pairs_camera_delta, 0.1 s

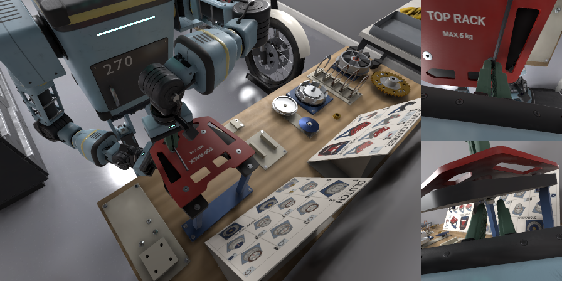R -117 60 690, 89 1 -46, -29 78 -55, 18. L -107 11 614, -5 57 82, -85 40 -33, 4. Base. Camera 771, 5 -57 -82

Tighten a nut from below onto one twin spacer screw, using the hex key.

R: position x=+0 y=+0 z=-1 rotation rx=+0.0 ry=-0.1 rz=+0.0 | L: position x=+0 y=-1 z=+0 rotation rx=+1.4 ry=-16.8 rz=-23.6 grip=-4 | base forward=+0 left=+0 turn_left=+0.0
